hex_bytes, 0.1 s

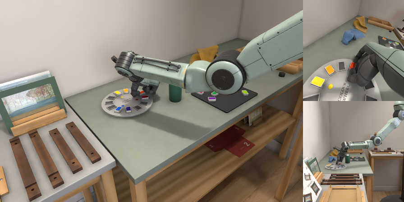R -66 512 888, -24 93 28, 80 2 60, 12, tips 22 34 129, 23 77 131, 8 53 82, -13 50 72. Base. Camera 530, -2 53 85, 100 5 0

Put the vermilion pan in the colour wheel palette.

800800800800800800EB980080080080080D808800800800800800800800800800
